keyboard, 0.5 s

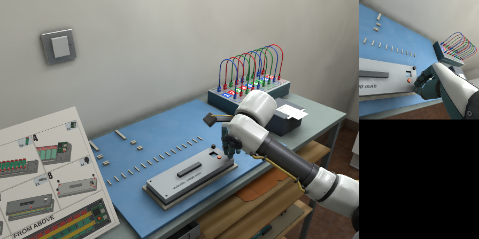R 135 527 695, 0 100 0, -16 0 99, 2, tips 15 39 125, 21 54 125, 3 59 126, -13 50 122, -28 52 110. Base. Camera 595, -1 51 86, 100 1 0

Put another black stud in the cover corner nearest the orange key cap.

> a2 f1 w2 x2
